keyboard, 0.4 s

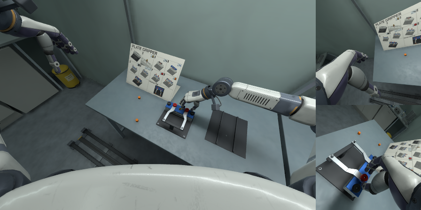R 178 521 345, 1 100 0, -95 1 30, 31, tips 15 23 125, 24 70 126, 7 70 126, -10 41 64, -21 38 59. L -331 215 354, 0 100 0, -1 0 -100, 96, tips 15 12 123, 21 -106 124, 4 -106 125, -13 -107 122, -28 -104 102. Camera 628, 0 82 58, 100 0 0

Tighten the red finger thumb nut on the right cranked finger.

R> a1 q42 ring 0 -1 1 little -1 1 1
